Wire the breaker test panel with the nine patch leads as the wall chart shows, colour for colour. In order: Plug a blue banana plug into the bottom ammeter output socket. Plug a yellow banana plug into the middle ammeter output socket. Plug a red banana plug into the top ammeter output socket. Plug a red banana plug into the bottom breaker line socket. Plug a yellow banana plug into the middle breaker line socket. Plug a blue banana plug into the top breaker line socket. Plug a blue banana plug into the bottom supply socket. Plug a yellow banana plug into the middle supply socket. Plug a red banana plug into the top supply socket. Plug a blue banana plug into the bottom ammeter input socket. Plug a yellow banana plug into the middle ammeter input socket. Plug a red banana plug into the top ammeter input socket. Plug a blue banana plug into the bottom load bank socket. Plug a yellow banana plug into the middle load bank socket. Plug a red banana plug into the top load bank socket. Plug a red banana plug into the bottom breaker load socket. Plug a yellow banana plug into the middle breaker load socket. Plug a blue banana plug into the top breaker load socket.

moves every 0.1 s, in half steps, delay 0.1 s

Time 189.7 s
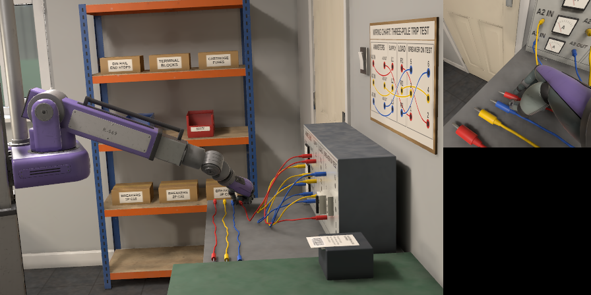C511 R512643768491587549599503513000t516535622i516560622m506536587r492531578l482533570e466591734

Rt500503499i499500500m500500499
Rt500507497i500496499m500499497r500499497l501499498
Rt500507497i501494499m500498496r500499496l502499496
Rt500507497i501493498m500498496r500499496
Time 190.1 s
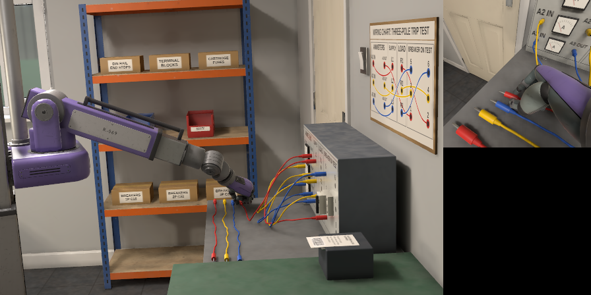C511 R512644768491587549599503513000t516537622i516560622m506536585r492531576l482532569e466591734

Rt500504499i501496499m500498496r500499496l502499496
Rt499503499m500498496r500499496l501499496
Rm500499496r500499496l501500497
Rr500500497l500500499
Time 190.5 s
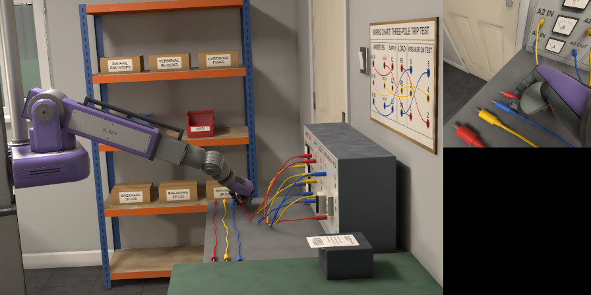C511 R512644768491587549599503513000t516537622i516560622m506533580r492530572l483531563e466591734

R498492499
R498478499
R486472503500506500500
R466478508500514500500
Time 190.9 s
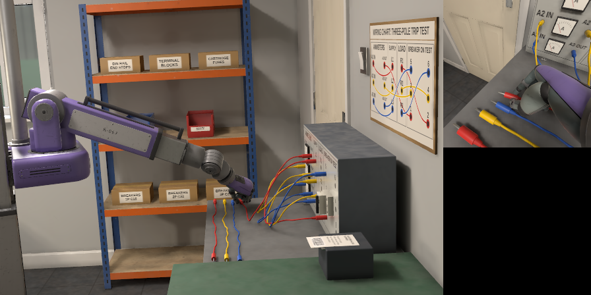C511 R512642768491587549599503513000t515536622i517560622m506533578r492530570l483531563e466590734

R456490509500516500500
R462502506500512500500
R479506503500506500500
Rt502504499i500497499l501501501
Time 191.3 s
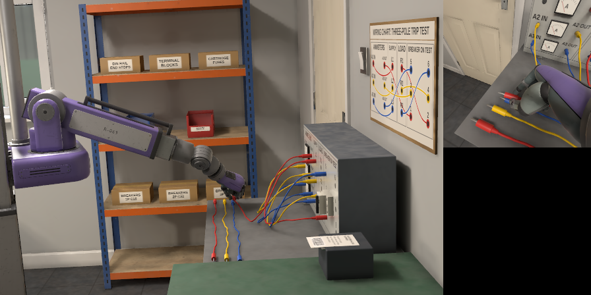C511 R504640770496587549600503503000t515536622i517560622m506533578r492530570l483531563e456587737

R498500499
hold
hold
hold
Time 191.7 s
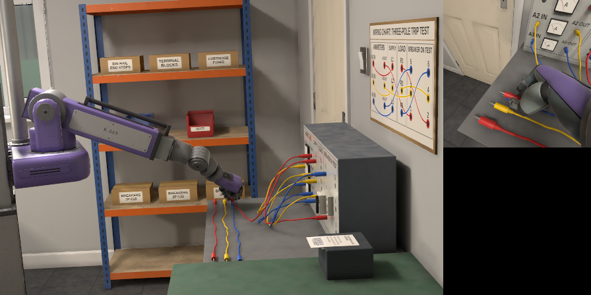C511 R504640770496587549600503503000t516537622i516560622m506533578r492530570l483531563e455588738

R498504499
R500506500
R500506500
Rt499503499i500498500m500501501r499500500l500500502
